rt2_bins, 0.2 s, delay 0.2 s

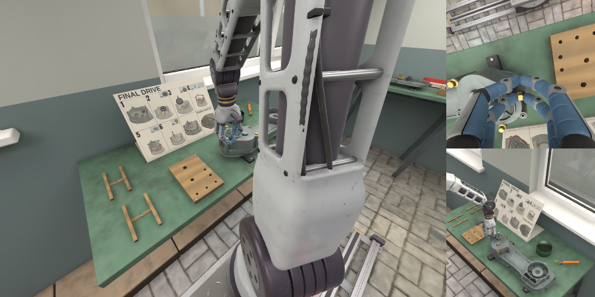R 669 -193 124, -7 -4 -100, 21 98 -5, 0, tips 18 -7 144, 18 6 143, -18 11 145, -18 -12 146. Base. Head -39 40. Camera 303 136 490, 59 -48 -64, -63 -77 0

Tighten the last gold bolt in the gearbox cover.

0 130 132 128 130 125 52 255 128 134 126 128 120 125 128 120 124 128 136 124 128 128 128 128 128
